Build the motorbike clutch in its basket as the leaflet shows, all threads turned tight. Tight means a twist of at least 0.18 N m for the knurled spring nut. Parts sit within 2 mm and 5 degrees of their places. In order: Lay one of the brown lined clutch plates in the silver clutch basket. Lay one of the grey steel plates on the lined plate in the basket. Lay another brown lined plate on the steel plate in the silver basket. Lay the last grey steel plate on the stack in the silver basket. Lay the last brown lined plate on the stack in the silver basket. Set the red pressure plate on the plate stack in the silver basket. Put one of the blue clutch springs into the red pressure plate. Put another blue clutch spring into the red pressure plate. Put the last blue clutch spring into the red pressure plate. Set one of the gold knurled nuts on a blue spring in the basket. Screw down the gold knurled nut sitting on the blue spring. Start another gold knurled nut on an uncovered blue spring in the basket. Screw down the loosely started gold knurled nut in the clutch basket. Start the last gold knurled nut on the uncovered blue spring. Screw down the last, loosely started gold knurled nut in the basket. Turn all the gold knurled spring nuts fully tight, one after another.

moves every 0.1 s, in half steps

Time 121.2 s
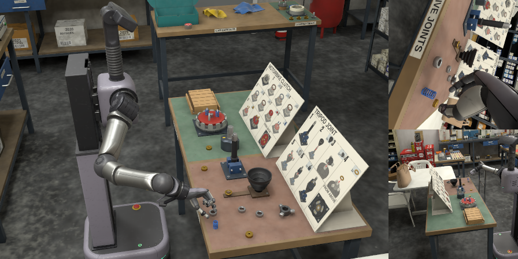C531 R507761549559565451565499576018t513519605i513560606m506537562r492533555e410742595

R513534496
R516542492499500503500
R516542492
R515536493
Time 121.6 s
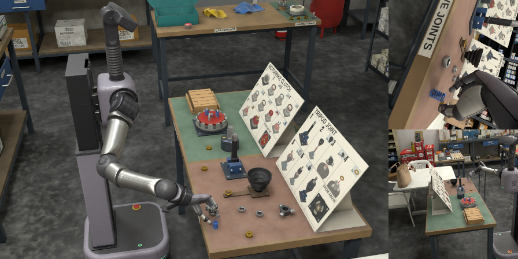C531 R510766547558565451565500576018t513519605i513560606m506537562r492533555e413743595

R513530494
R507520496
hold
hold
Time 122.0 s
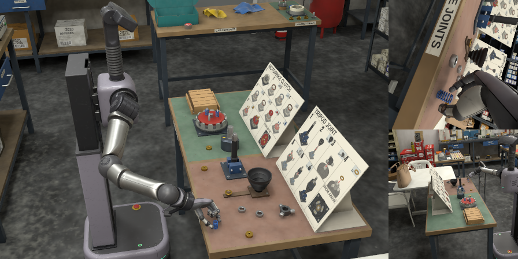C531 R511771546558565451565501576018t513519605i513560606m506537562r492533555e415743595

hold
R501498502
hold
Rt500506500i500494500
R499498503
Rt500506500i500494500
Rt500505500i500493500
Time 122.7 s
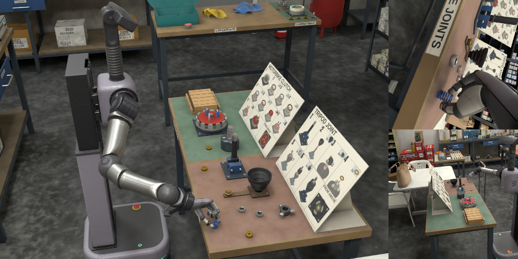C531 R511771546558565451565501576010t513524605i513555606m506537562r492533555e414743595

Rt500505500i500493500
Rt500501500i500496500
Rt501505498i501495498m500500499
Rt501507497i501494497m500500497r500500498
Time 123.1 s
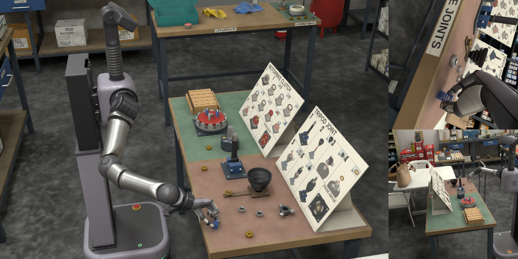C531 R511771546558565451565501576008t513524605i513552606m506537562r492533555e414743595

Rt501510498i501492498
Rm500500497r500500497
R501496504t500508498m500500497
R500478506t500508498r500500498
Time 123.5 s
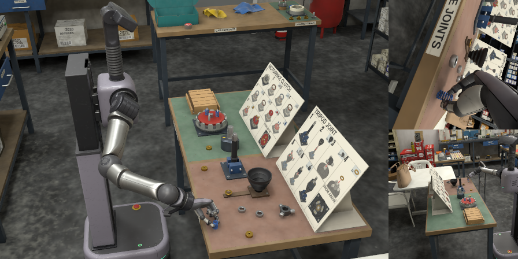C531 R511771546558565451565501576006t513526605i513552606m506537559r492533552e414743595

R500460513500498500500
R499454542500490500500m500500498r500501498e486500502
R498460578500478500500e477510507
R496470611500470500500
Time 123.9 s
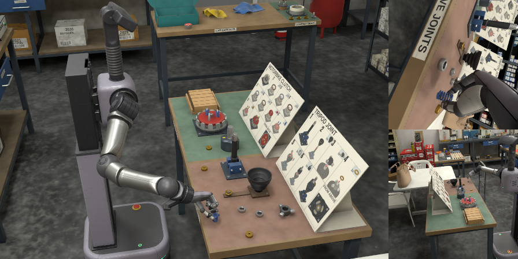C531 R511765552560565453561500579006t512526605i513552606m506537556r492534550e412743595

R496476630500464500500
R495478640500460500500
R495482645500458500500e476512510
R497482646500458500500e482512510
